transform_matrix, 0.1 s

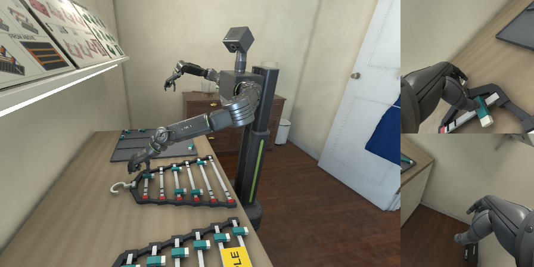R 441 -402 223, 0 0 -100, 96 -26 0, 36, tips 13 6 105, 12 72 106, 5 36 62, -8 34 56, -18 33 50. L 616 383 45, 13 0 -99, -99 -3 -13, 36, tips 12 -6 104, 12 -72 105, 5 -37 62, -8 -34 55, -18 -33 50. Base. Camera 500 1042 523, -19 -89 -42, -98 20 4
right matrix: 0.263 0.965 0.002 0.441 0.965 -0.263 0.002 -0.402 0.002 0.001 -1.000 0.223; gripper: 0.036; thumb: 0.013 0.006 0.105; index: 0.012 0.072 0.106; middle: 0.005 0.036 0.062; ring: -0.008 0.034 0.056; little: -0.018 0.033 0.050
left matrix: 0.025 -0.992 0.126 0.616 -1.000 -0.025 0.000 0.383 0.003 -0.126 -0.992 0.045; gripper: 0.036; thumb: 0.012 -0.006 0.104; index: 0.012 -0.072 0.105; middle: 0.005 -0.037 0.062; ring: -0.008 -0.034 0.055; little: -0.018 -0.033 0.050
base: 0.000 0.000 0.000

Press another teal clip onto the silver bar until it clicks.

right matrix: 0.263 0.965 0.001 0.440 0.965 -0.263 0.002 -0.403 0.002 0.000 -1.000 0.223; little: -0.018 0.033 0.049
left matrix: 0.025 -0.990 0.135 0.617 -1.000 -0.025 0.000 0.383 0.003 -0.135 -0.991 0.035; little: -0.017 -0.033 0.050
